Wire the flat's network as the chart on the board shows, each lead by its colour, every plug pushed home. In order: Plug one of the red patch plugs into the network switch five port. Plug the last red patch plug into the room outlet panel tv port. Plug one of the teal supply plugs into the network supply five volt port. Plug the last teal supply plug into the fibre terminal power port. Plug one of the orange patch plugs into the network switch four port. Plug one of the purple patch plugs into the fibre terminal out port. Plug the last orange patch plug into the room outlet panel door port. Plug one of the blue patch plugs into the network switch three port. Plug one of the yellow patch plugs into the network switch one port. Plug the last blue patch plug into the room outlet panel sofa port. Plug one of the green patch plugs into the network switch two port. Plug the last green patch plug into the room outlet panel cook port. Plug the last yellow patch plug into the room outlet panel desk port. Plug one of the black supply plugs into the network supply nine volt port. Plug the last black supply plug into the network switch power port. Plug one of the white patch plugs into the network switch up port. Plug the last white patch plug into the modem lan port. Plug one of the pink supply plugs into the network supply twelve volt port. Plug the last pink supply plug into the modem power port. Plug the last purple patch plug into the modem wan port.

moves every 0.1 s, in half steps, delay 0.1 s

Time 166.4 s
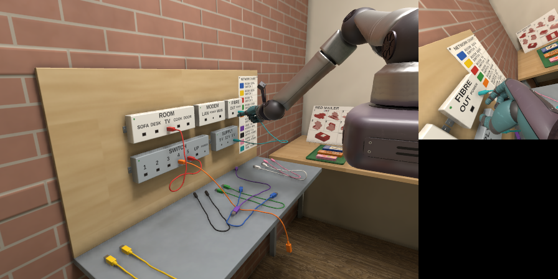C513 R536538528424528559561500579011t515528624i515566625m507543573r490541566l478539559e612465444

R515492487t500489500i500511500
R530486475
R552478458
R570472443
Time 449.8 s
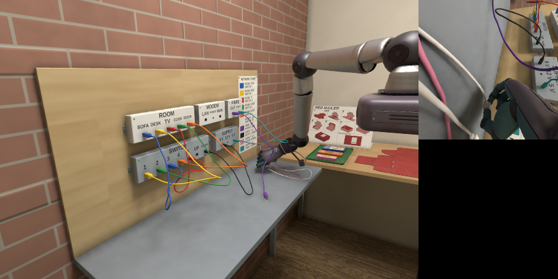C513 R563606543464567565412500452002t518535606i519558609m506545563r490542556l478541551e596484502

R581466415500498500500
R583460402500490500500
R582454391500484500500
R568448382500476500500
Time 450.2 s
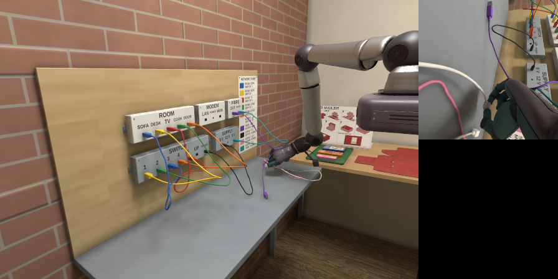C513 R574602532465567566412500453002t518535606i519558609m506545562r490542556l478542551e598479502

R553444377500470500500
R532444373500464500500
R514448371500462500500
R490454369500458500500
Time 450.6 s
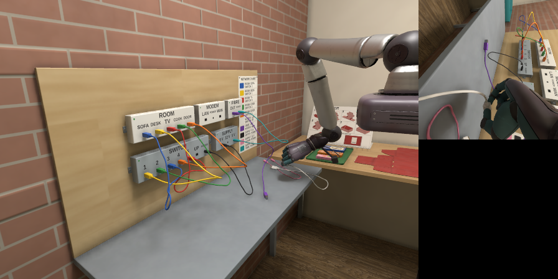C513 R583593510455567559421501439002t518535606i519558609m506545562r490542556l478542551e597472501

R471462371500456500500
R455472372500454500500
R443482375497454501500
R432490378497454501500
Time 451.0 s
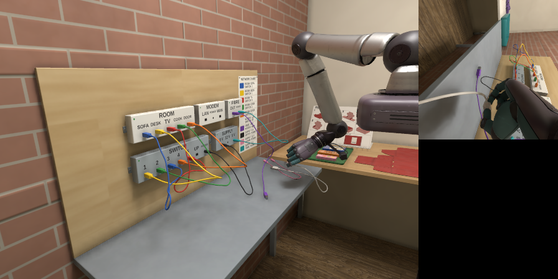C513 R578587490443567548437501423002t518535606i519558609m506545562r490542556l478542551e589469496

R426496382498454499500
R420504386500452500500
R415512390500454500500
R411520395500458500500
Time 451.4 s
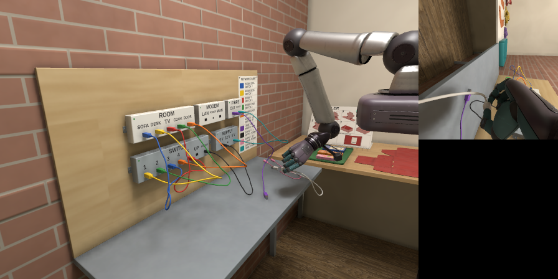C513 R566587471433567531458500409002t518535606i519558609m506545562r490542556l478542551e578468487

R408530400500464500500
R408538406500470500500
R407546413500474500500
R410548421499476502500
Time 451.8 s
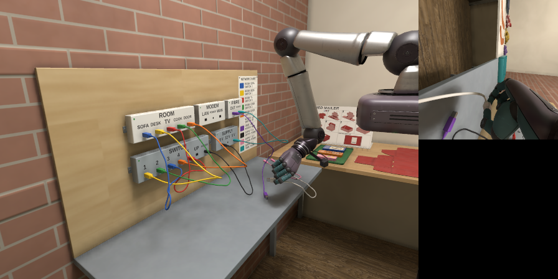C513 R551592456428567518476501403002t518535606i519558609m506545562r490542556l478542551e568471478

R413548427499478502500
R420546435500480500500
R428544443500482500500
R438542450500486500500
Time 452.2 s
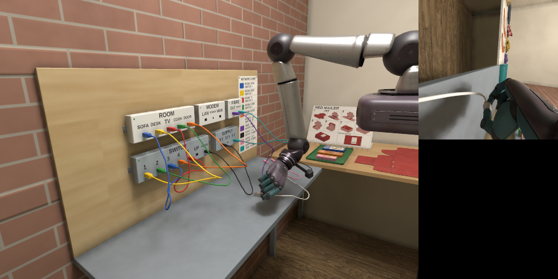C513 R537600444426567509488500401002t518535606i519558609m506545562r490542556l478542551e561476470

R447542459500488500500
R461544470
R471544482
R484536488
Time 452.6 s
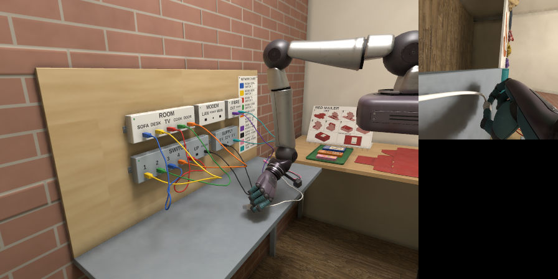C513 R529607438426567505494501400002t518535606i519558609m506545562r490542556l478542551e558483466

R490526493
hold
hold
hold
